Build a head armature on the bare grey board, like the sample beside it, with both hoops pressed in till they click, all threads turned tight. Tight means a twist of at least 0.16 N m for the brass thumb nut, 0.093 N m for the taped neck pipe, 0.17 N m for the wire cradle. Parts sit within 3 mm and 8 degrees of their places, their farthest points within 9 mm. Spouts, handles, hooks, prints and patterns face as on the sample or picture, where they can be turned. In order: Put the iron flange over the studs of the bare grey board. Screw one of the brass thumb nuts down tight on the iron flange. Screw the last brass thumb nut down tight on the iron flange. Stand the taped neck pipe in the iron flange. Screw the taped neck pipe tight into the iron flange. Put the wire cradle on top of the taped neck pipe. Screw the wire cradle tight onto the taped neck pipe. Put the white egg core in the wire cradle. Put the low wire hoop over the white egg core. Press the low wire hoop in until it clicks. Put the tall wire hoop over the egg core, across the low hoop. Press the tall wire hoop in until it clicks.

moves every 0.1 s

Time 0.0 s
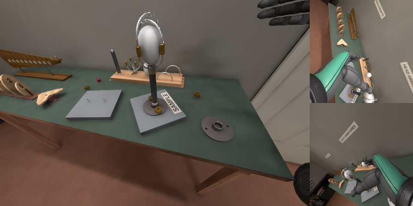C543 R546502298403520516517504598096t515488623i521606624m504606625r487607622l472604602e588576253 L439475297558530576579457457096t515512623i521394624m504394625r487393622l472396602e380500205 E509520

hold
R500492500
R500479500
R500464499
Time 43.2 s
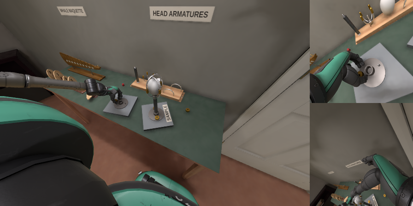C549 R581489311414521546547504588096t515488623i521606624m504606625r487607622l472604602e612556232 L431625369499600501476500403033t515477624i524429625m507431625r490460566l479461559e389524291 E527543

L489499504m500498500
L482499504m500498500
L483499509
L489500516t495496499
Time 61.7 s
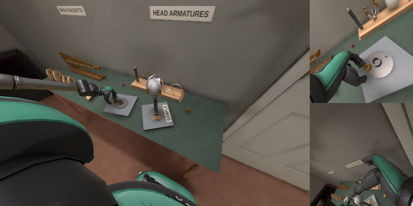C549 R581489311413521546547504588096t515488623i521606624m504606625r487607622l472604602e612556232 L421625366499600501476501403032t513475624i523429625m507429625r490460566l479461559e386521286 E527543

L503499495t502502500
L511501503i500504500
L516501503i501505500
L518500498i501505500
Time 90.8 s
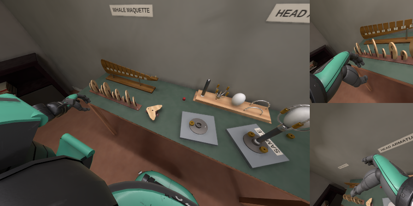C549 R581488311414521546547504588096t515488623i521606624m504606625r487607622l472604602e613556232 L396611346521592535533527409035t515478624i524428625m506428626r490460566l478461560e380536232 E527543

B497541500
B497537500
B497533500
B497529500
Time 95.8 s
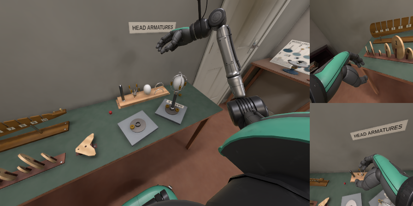C544 R510540376427565477473504596039t515520624i523574625m506574625r490540566l479539559e584566309 L345612214484592537592527473035t515478624i524428625m506428626r490460566l478461560e426538133 E473538

R522543533504504487500t500497500i500502500m500502500r500500501
R523542533504504487500
R523542532504504487500l500500501
R523542532504504487500
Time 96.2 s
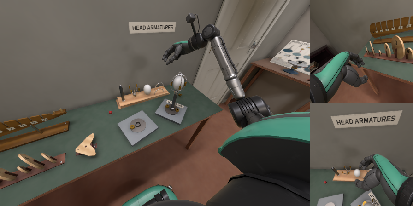C544 R521560391441579485479503598042t515519624i523575625m506575625r490540566l479539559e585566309 L345612214484592537592527473035t515478624i524428625m506428626r490460566l478461560e426538133 E473538

R523543531503504487500
R524544529503504487500
R524545527503504487500
R525546526503504487500
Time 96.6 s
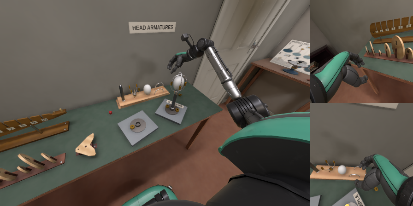C544 R531578403455589490484502599042t515518624i523575625m506575625r490540566l478539560e584566309 L345612214484592537592527473035t515478624i524428625m506428626r490460566l478461560e426538133 E473538

R525547524503503487500
R525548522503503487500
R525549519503503487500
R526549516502504487500
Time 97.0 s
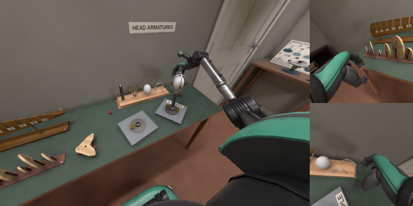C544 R542598412471596495488502599042t515518624i523575625m506575625r490540566l478539560e581567310 L345612214484592537592527473035t515478624i524428625m506428626r490460566l478461560e426538133 E473538

R527550512502504486500
R527551508502503486500
R526551503502503487500
R525547500502503488500
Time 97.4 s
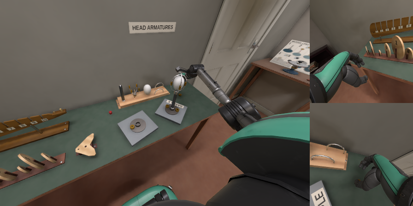C544 R554618415489599498492502600042t515518624i523575625m506575625r490540566l478539560e579570310 L345612214484592537592527473035t515478624i524428625m506428626r490460566l478461560e426538133 E473538

R520537499502502491500
R513526499501501493500
R507514499
hold
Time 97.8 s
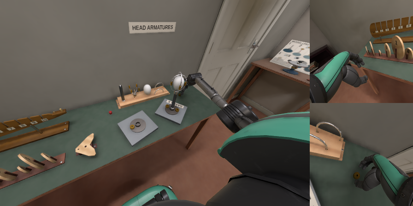C544 R560630415499600499494501600042t515518624i523575625m506575625r490540566l478539560e578572309 L345612214484592537592527473035t515478624i524428625m506428626r490460566l478461560e426538133 E473538

hold
hold
hold
R500505500t500503500i500498500m500498500
R501511500501501499500t500505500i500496500m500496500
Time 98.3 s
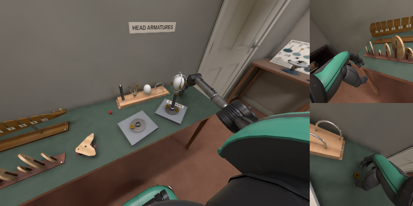C544 R560631415500600499494501600040t515519624i523574625m506575625r490540566l478539560e578572309 L345612214484592537592527473035t515478624i524428625m506428626r490460566l478461560e426538133 E473538

R500514500
R500512500t500504500i500496500m500496500
R500507500t500503500i500496500m500496500
Rt500503500i500496500m500496500
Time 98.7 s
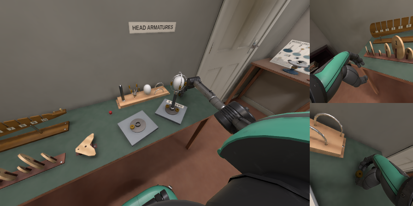C544 R561635415500600500495500600030t515524624i523569625m506569625r490540566l478539560e577574308 L345612214484592537592527473035t515478624i524428625m506428626r490460566l478461560e426538133 E473538

Rt500503500i500496500m500496500
Rt500503500i500496500m500496500
Rt500503500i500496500m500496500
R500500500t500503500i500496500m500496500
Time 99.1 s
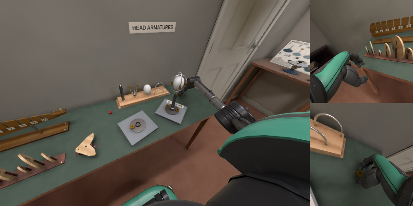C544 R560635415500600500495500600023t515527624i523565625m506565625r490540566l478539560e577574308 L345612214484592537592527473035t515478624i524428625m506428626r490460566l478461560e426538133 E473538

Rt500504500i500496500m500496500
Rt500499500i500501500m500496500
Rm500496500
Rt500504499i500498499m500500499
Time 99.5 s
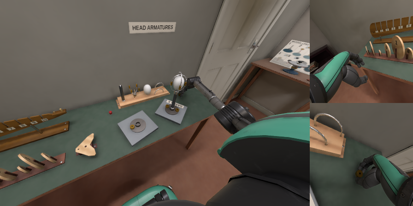C544 R560635415500600500495500600022t515526624i523565625m506561625r490540566l478539560e577574308 L345612214484592537592527473035t515478624i524428625m506428626r490460566l478461560e426538133 E473538

Rt500512498i500494499m500498499r500500498l501500498
Rr500500497
Rt500509498m500497499l501500497
R500494500t501510497i499493498m500495498r500500497l501500497
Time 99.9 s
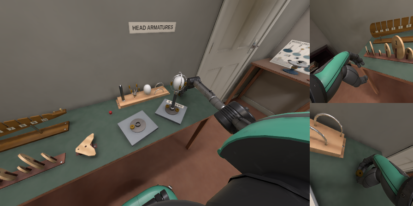C544 R560635415500600500495500600019t515529624i524564626m506562625r490540564l479539557e577574309 L345612214484592537592527473035t515478624i524428625m506428626r490460566l478461560e426538133 E473538

R499483501500499500500t501511497m500494498r500500497
R497469504500497500500t502512497i498492498m500493498r500500497l500500498
R493457507500494500500t502513497r500500497l500500498
R488449509500491500500r500500497l500500498
